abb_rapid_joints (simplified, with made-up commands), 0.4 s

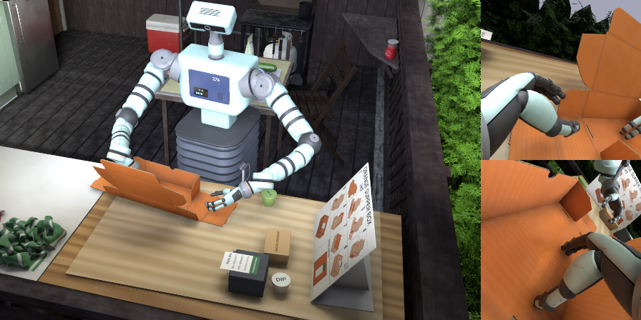R joints 59 19 -32 57 108 -98 -39, 539 -41 22, 1 3 -100, -16 99 2, 81, tips 13 -8 102, 18 89 104, 3 90 105. L joints 28 58 -30 90 121 -31 30, 545 223 89, 7 -92 -38, -99 -9 5, 42, tips 13 -12 104, 18 -67 105, 3 -66 105. Torso joints 304. Base. Camera 1875 840 1263, -77 -30 -56, -38 92 4
T_ROB_R: MoveAbsJ [58.8,18.5,-32.1,57.4,108.2,-98.4,-38.5], v10, fine, tool0;
T_ROB_R: g_MoveTo 80.6;
T_ROB_R: Set_thumb [13.4,-8.0,102.4];
T_ROB_R: Set_index [17.6,89.3,103.9];
T_ROB_R: Set_middle [3.3,90.0,105.0];
T_ROB_L: MoveAbsJ [28.2,57.7,-30.4,90.3,121.5,-31.1,30.4], v10, fine, tool0;
T_ROB_L: g_MoveTo 41.6;
T_ROB_L: Set_thumb [12.6,-12.3,104.3];
T_ROB_L: Set_index [17.7,-66.7,104.8];
T_ROB_L: Set_middle [2.9,-66.3,104.7];
Set_torso [304.0];
Set_base [0.0,0.0,0.0];

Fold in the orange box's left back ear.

T_ROB_R: MoveAbsJ [59.1,17.6,-33.0,55.8,107.3,-98.4,-39.0], v20, fine, tool0;
T_ROB_R: Set_thumb [13.7,-5.3,102.8];
T_ROB_R: Set_index [17.7,89.4,103.9];
T_ROB_R: Set_middle [6.3,95.3,105.2];
T_ROB_L: MoveAbsJ [33.2,45.6,-21.7,70.9,131.9,-47.5,11.4], v200, fine, tool0;
T_ROB_L: g_MoveTo 44.0;
T_ROB_L: Set_thumb [12.6,-11.5,104.3];
T_ROB_L: Set_index [17.7,-68.0,104.9];
T_ROB_L: Set_middle [3.0,-67.5,104.7];
Set_base [-0.1,0.0,0.0];
